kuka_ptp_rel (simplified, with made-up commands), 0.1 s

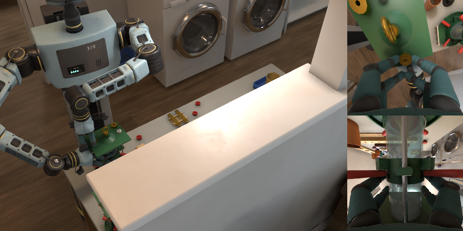R joints 79 49 -113 96 -5 46 -26, 414 -32 155, -17 95 -27, -99 -17 0, 70, tips 18 -42 130, 19 44 131, -19 40 131, -19 -39 131. L joints 101 -2 -95 80 -78 87 70, 418 -97 240, 0 0 -100, 98 -18 0, 18, tips 19 18 130, 19 -17 130, -19 -6 126, -19 6 126. Torso joints 713. Base. Camera 1428 -198 1343, -64 29 -71, 42 91 -2

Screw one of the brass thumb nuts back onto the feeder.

R: GRIP(54.7)
L: PTP_REL {A1 -0.31, A2 0.63, A3 0.42, A4 1.39, A5 -0.64, A6 0.18, A7 -9.70}
L: GRIP(3.4)
L: SET_thumb({thumb_x 0.1, thumb_y 1.7, thumb_z 0.8})
L: SET_index({index_x 0.0, index_y -2.8, index_z 1.5})
L: SET_middle({middle_x 0.0, middle_y -1.2, middle_z 1.0})
L: SET_ring({ring_x 0.0, ring_y 1.2, ring_z 1.1})
